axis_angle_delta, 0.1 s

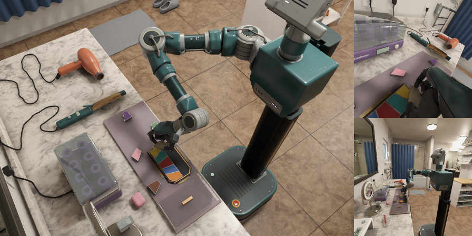R 476 -124 57, 27 12 -95, 39 -92 0, 23, tips 17 20 107, 17 72 108, 7 45 64, -10 43 57, -22 42 52. Base. Camera 743 355 1047, -33 -46 -82, -82 57 1

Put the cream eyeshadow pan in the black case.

position: -0.5 1.5 -0.1; rotation: 0.00 0.00 -1.00 14.5; gripper: 0.8; thumb: 0.1 1.4 -0.5; index: 0.2 -1.4 -0.6; middle: 0.0 0.0 0.0; ring: 0.0 0.0 0.0; little: 0.0 0.0 0.0
base: 0.0 0.0 0.0
